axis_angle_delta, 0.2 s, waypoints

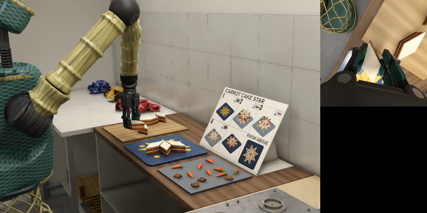R 601 29 97, 0 1 -100, 97 25 1, 42. Base. Camera -272 -1744 677, 49 84 -25, 86 -51 -4

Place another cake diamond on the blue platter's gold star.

position: -0.5 -5.0 -0.1; rotation: -0.06 -0.01 1.00 8.6; gripper: 4.1
base: 0.0 0.0 0.0
